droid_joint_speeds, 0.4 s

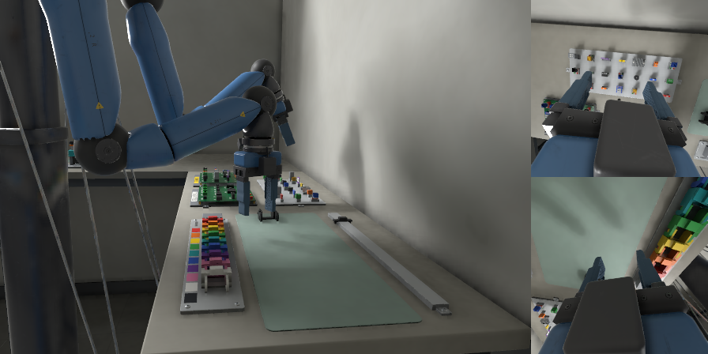R joints -27 0 112 -1 -112 84, 387 -59 61, 0 -1 -100, -84 -55 0, 59. L joints 23 8 122 0 -105 -23, 492 391 182, 39 16 -91, 3 -99 -16, 94. Torso joints 761. Base. Camera 368 -916 278, 4 98 -17, 100 -4 2

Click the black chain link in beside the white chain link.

[-0.41, 0.43, -0.56, 0.00, 0.13, 1.30, 0.37, 0.00, 0.00, 0.01, 0.00, 0.00, 0.00, 0.00, 0.000, 0.000, 0.000, 0.000]
